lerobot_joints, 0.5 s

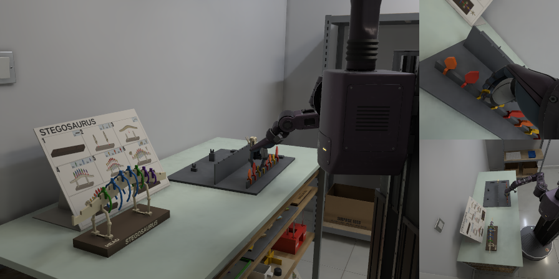R joints 108 135 -121 122 56 -47 22, 227 -492 54, 0 0 -100, 91 -41 0, 6, tips 13 30 104, 20 49 105, 5 48 105, -8 34 56, -18 33 50. Torso joints 666. Base. Camera 342 908 474, 4 -97 -22, -100 -4 0
{"j1.pos": 108.3, "j2.pos": 134.9, "j3.pos": -121.1, "j4.pos": 121.5, "j5.pos": 56.4, "j6.pos": -46.8, "j7.pos": 21.7, "grip.pos": 7, "thumb_x.pos": 12.8, "thumb_y.pos": 30.3, "thumb_z.pos": 104.2, "index_x.pos": 19.7, "index_y.pos": 49.4, "index_z.pos": 104.9, "middle_x.pos": 5.3, "middle_y.pos": 48.4, "middle_z.pos": 105.2, "ring_x.pos": -8.4, "ring_y.pos": 33.6, "ring_z.pos": 56.0, "little_x.pos": -18.0, "little_y.pos": 32.8, "little_z.pos": 49.6, "t1.pos": 665.9, "forward.pos": 0.0, "left.pos": 0.0, "turn_left.pos": 0.0}

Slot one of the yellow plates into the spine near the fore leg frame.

{"j1.pos": 108.3, "j2.pos": 135.0, "j3.pos": -121.1, "j4.pos": 121.5, "j5.pos": 56.4, "j6.pos": -46.8, "j7.pos": 21.7, "grip.pos": 0, "thumb_x.pos": 12.8, "thumb_y.pos": 36.3, "thumb_z.pos": 102.9, "index_x.pos": 19.7, "index_y.pos": 45.4, "index_z.pos": 105.0, "middle_x.pos": 5.5, "middle_y.pos": 43.2, "middle_z.pos": 103.8, "ring_x.pos": -8.4, "ring_y.pos": 34.4, "ring_z.pos": 55.5, "little_x.pos": -17.3, "little_y.pos": 32.6, "little_z.pos": 48.8, "t1.pos": 665.9, "forward.pos": 0.0, "left.pos": -0.2, "turn_left.pos": 0.0}
